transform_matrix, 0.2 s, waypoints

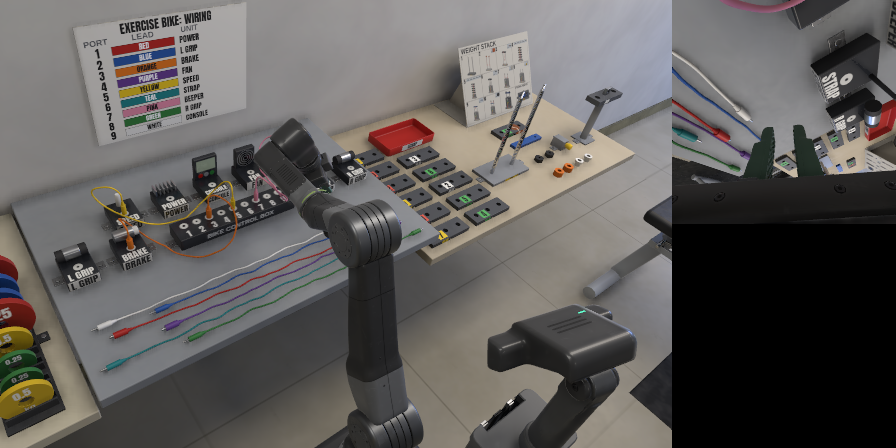R 604 -226 108, 4 -54 -84, 91 -33 26, 19. Base. Camera -215 483 974, 54 -50 -68, -60 -79 12
matrix: 0.413 0.910 0.041 0.604 0.774 -0.326 -0.543 -0.226 -0.480 0.256 -0.839 0.108; gripper: 0.019
base: 0.000 0.000 0.000

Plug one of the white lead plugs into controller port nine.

matrix: 0.246 0.969 0.007 0.579 0.743 -0.184 -0.643 -0.221 -0.622 0.164 -0.765 0.084
